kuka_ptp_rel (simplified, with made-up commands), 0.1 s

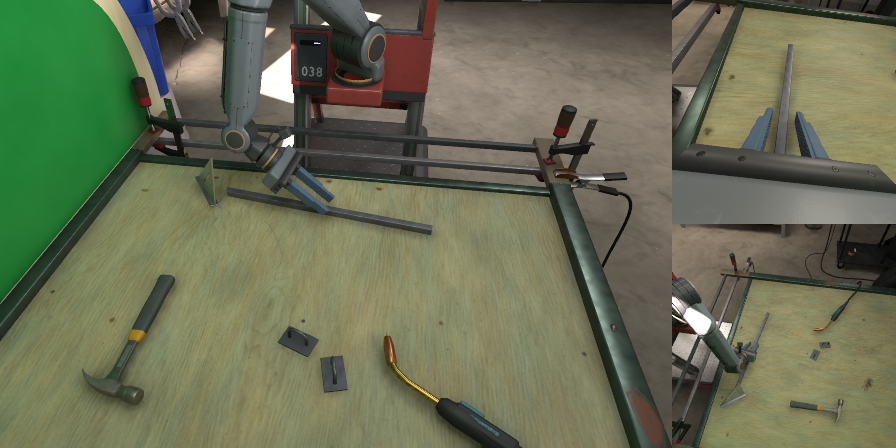R joints 34 39 126 55 59 16, 557 -35 34, 11 78 -62, 99 -14 0, 42. Torso joints 217. Camera 1440 112 793, -73 -10 -68, -14 99 0

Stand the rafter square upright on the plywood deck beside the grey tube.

PTP_REL {A1 0.75, A2 -2.58, A3 0.44, A4 -1.08, A5 1.32, A6 1.88}
